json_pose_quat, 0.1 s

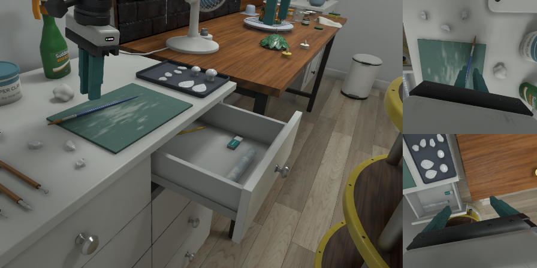R 587 -231 330, 0 0 -100, 0 -100 0, 110. L 827 208 195, 12 6 -99, 97 -20 11, 19. Camera 355 607 467, 38 -76 -53, -87 -49 8
{"right": {"position": [0.587, -0.231, 0.330], "rotation": [0.000, -1.000, 0.000, 0.001], "gripper": 0.110}, "left": {"position": [0.827, 0.208, 0.195], "rotation": [0.014, 0.771, 0.634, 0.067], "gripper": 0.019}}

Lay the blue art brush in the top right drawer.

{"right": {"rotation": [0.000, -1.000, 0.000, 0.000]}, "left": {"position": [0.829, 0.208, 0.180], "rotation": [0.015, 0.770, 0.634, 0.067]}}
